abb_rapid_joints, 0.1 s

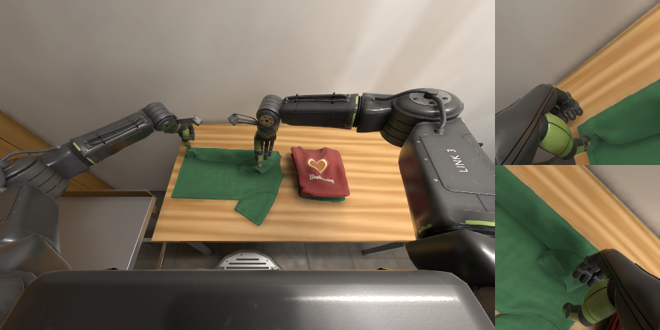R joints 90 21 -105 90 82 -71 71, 467 -42 96, -48 1 -88, 88 1 -48, 42, tips 15 18 125, 21 75 125, 4 76 125, -13 76 122, -27 77 109. L joints 66 47 -75 91 49 -63 49, 576 243 82, -7 0 -100, -100 -1 7, 34, tips 15 -22 124, 21 -71 125, 4 -71 125, -12 -72 122, -27 -73 109. Torso joints 460. Base. Head 0 55. Camera 97 1 598, 57 0 -82, 0 -100 0
T_ROB_R: MoveAbsJ [90.0,21.4,-104.8,89.9,82.0,-71.4,70.6], vmax, fine, tool0;
T_ROB_R: g_MoveTo 42.4;
T_ROB_R: Set_thumb [14.9,18.1,124.6];
T_ROB_R: Set_index [21.2,75.4,125.5];
T_ROB_R: Set_middle [4.1,75.6,125.5];
T_ROB_R: Set_ring [-12.9,75.6,121.8];
T_ROB_R: Set_little [-27.4,77.2,109.2];
T_ROB_L: MoveAbsJ [65.7,47.1,-75.4,90.9,49.0,-63.2,49.2], vmax, fine, tool0;
T_ROB_L: g_MoveTo 33.9;
T_ROB_L: Set_thumb [14.8,-22.2,124.3];
T_ROB_L: Set_index [20.7,-71.0,125.2];
T_ROB_L: Set_middle [4.1,-71.1,125.1];
T_ROB_L: Set_ring [-12.3,-71.8,121.5];
T_ROB_L: Set_little [-27.5,-73.2,109.4];
Set_torso [460.4];
Set_base [0.0,0.0,0.0];
Set_head [0.0,55.0];

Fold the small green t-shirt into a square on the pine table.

T_ROB_R: MoveAbsJ [90.1,21.8,-105.0,91.3,81.2,-71.4,71.8], vmax, fine, tool0;
T_ROB_R: g_MoveTo 34.9;
T_ROB_R: Set_thumb [14.9,24.1,124.6];
T_ROB_R: Set_index [21.2,70.4,125.5];
T_ROB_R: Set_middle [4.1,70.6,125.5];
T_ROB_R: Set_ring [-12.9,70.6,121.8];
T_ROB_R: Set_little [-27.4,72.2,109.2];
T_ROB_L: MoveAbsJ [65.5,47.6,-75.3,92.0,48.8,-63.5,49.7], vmax, fine, tool0;
T_ROB_L: g_MoveTo 33.2;
T_ROB_L: Set_thumb [14.7,-22.3,124.3];
T_ROB_L: Set_index [20.6,-70.9,126.0];
T_ROB_L: Set_middle [4.3,-71.0,125.4];
T_ROB_L: Set_ring [-12.4,-70.8,121.5];
T_ROB_L: Set_little [-27.3,-72.9,109.3];
Set_base [-0.2,0.0,0.0];
